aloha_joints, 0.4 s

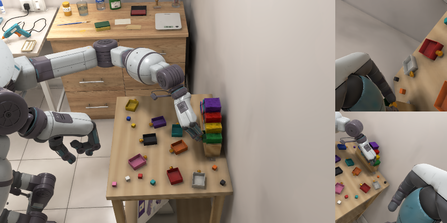R joints 153 72 -62 117 106 -97 28, 545 -315 1208, 0 0 -100, 91 42 0, 11, tips 21 35 153, 23 80 154, 9 54 92. L joints 119 37 -72 92 85 -51 -40, 896 10 900, 50 -7 -86, -9 99 -14, 1, tips 21 -43 153, 24 -72 155, 9 -56 79. Torso joints 239. Base. Camera 744 -831 1834, 3 72 -69, 100 -5 -1
[2.075, 0.638, -1.248, 1.610, 1.476, -0.883, -0.691, 0.01, 0.021, -0.043, 0.153, 0.024, -0.072, 0.155, 0.009, -0.056, 0.079, 2.662, 1.257, -1.078, 2.046, 1.853, -1.694, 0.481, 0.10, 0.021, 0.035, 0.153, 0.023, 0.080, 0.154, 0.009, 0.054, 0.092, 0.239, 0.000, 0.000, 0.000]

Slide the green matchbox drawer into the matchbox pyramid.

[2.073, 0.618, -1.241, 1.563, 1.488, -0.885, -0.728, 0.00, 0.021, -0.042, 0.153, 0.025, -0.073, 0.155, 0.009, -0.056, 0.080, 2.662, 1.258, -1.078, 2.046, 1.854, -1.694, 0.481, 0.10, 0.022, 0.035, 0.153, 0.023, 0.080, 0.154, 0.009, 0.054, 0.092, 0.238, 0.000, 0.000, 0.000]
